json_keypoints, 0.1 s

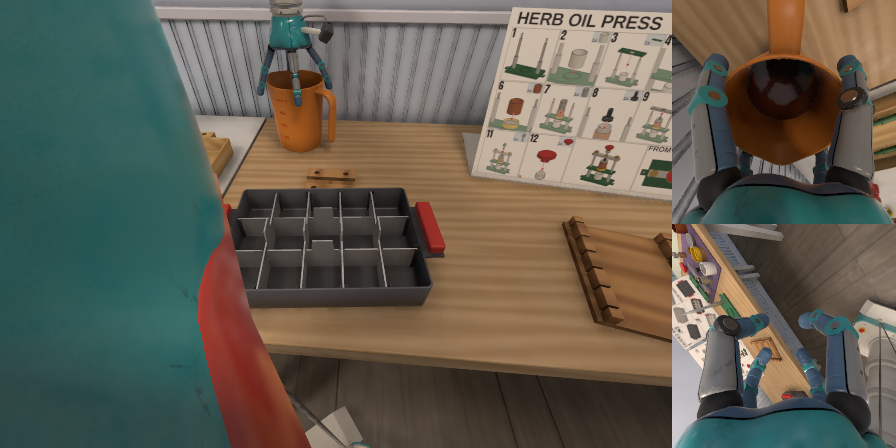R 368 -400 267, 56 10 -82, -70 60 -40, 47, tips 0 -30 124, 30 0 124, 0 30 123, -30 0 123. L 373 644 129, -1 0 -100, -35 -94 1, 126, tips 0 73 123, 75 0 122, 0 -73 123, -72 0 125. Base. Head 58 46. Camera 118 68 353, 37 59 -72, 85 -53 0
{"right": {"points": [300.2, -412.3, 365.3, 390.9, -420.1, 280.2, 344.2, -380.0, 253.3], "thumb": [0.0, -30.2, 123.5], "index": [30.2, 0.0, 123.6], "middle": [0.0, 30.4, 122.8], "ring": [-29.9, 0.0, 123.0]}, "left": {"points": [374.0, 644.4, 249.4, 347.9, 575.4, 129.8, 398.3, 712.5, 129.0], "thumb": [0.0, 73.1, 123.1], "index": [74.8, 0.0, 122.2], "middle": [0.0, -72.7, 123.3], "ring": [-71.5, 0.0, 124.7]}, "base": [0.0, 0.0, 0.000], "head": [1.011, 0.805]}

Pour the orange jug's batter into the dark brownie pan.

{"right": {"points": [300.6, -412.4, 365.2, 391.5, -420.3, 280.2, 344.2, -379.8, 253.0], "index": [30.1, 0.0, 123.7], "middle": [0.0, 30.1, 122.1], "ring": [-30.7, 0.0, 123.0]}, "left": {"points": [374.2, 644.4, 249.1, 348.3, 576.2, 129.5, 398.2, 711.7, 128.7], "thumb": [0.0, 70.6, 123.1], "index": [72.7, 0.0, 123.2], "middle": [0.0, -67.9, 123.3], "ring": [-72.6, 0.0, 123.0]}, "head": [1.009, 0.805]}
